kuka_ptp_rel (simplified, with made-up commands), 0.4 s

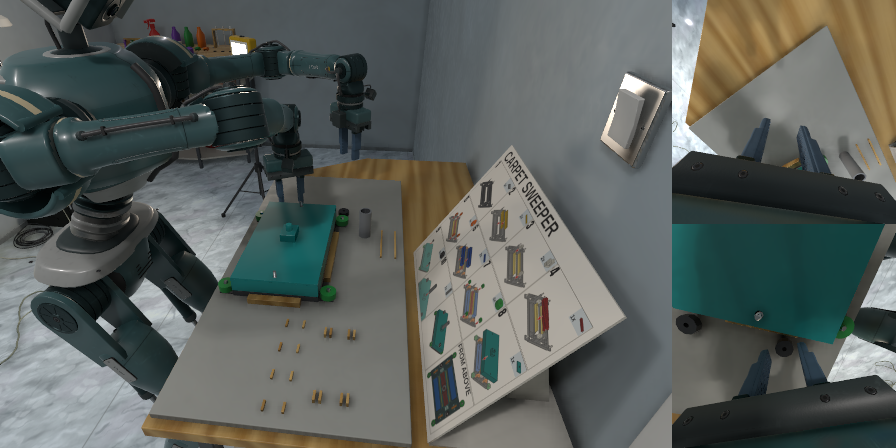R joints 97 -19 -109 78 -79 71 -22, 336 175 48, 0 0 -100, -89 -45 0, 38. L joints 86 58 -82 99 -91 95 84, 470 300 129, 0 0 -100, 69 -73 0, 38. Torso joints 397. Base. Camera 553 -662 543, -10 83 -55, 99 12 0

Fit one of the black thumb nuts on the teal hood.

R: PTP_REL {A1 -2.08, A2 -0.57, A3 -1.99, A4 -0.69, A5 -1.44, A6 -1.69, A7 0.23}
